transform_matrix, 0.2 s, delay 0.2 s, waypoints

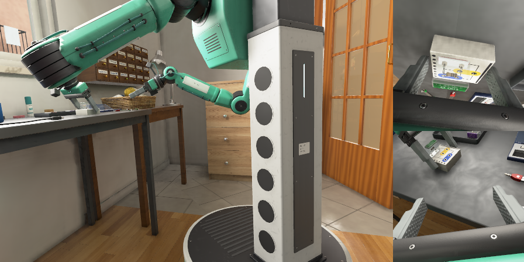R 522 307 836, 24 87 -43, 97 -26 1, 94. L 540 504 784, 34 -43 -84, 78 62 0, 82. Camera -562 540 806, 88 -46 -15, -47 -88 -5
right matrix: 0.099 0.966 0.238 0.522 0.419 -0.257 0.871 0.307 0.902 0.013 -0.431 0.836; gripper: 0.094
left matrix: -0.522 0.784 0.336 0.540 0.657 0.620 -0.428 0.504 -0.544 -0.003 -0.839 0.784; gripper: 0.082

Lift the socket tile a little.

right matrix: 0.108 0.965 0.239 0.522 0.420 -0.262 0.869 0.307 0.901 0.007 -0.433 0.837
left matrix: -0.536 0.774 0.338 0.540 0.652 0.633 -0.417 0.505 -0.536 -0.003 -0.844 0.779; gripper: 0.042
